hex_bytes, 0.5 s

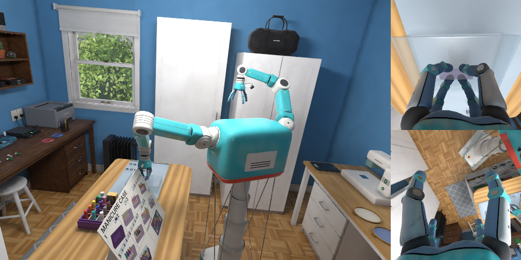R 330 300 1601, 0 100 0, -93 0 -36, 126, tips 0 -73 123, 72 0 123, 0 72 123, -72 0 123. L -254 753 1215, -1 100 -1, -76 -1 -65, 18, tips 0 17 122, 17 0 122, 0 -14 122, -14 0 122. Base. Camera 824, 3 33 95, 100 -8 0

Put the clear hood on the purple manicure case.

8008008008008008000008008008008008008008008008008008008008058C6491812812A31F9B800800800800800800800800800800800800800800800
